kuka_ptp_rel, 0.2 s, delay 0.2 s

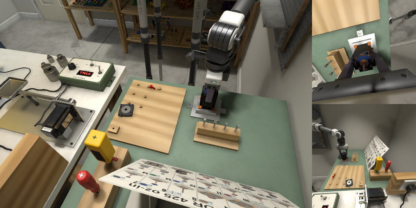R joints -91 101 97 110 83 80 71, 619 279 99, 0 1 -100, -100 -1 0, 56. Torso joints 638. Base. Camera 1103 255 612, -58 -23 -78, -29 96 -7

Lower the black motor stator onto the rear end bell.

PTP_REL {A1 0.01, A2 -0.18, A3 0.25, A4 -0.03, A5 0.25, A6 -0.23, A7 0.02}
GRIP(66.0)
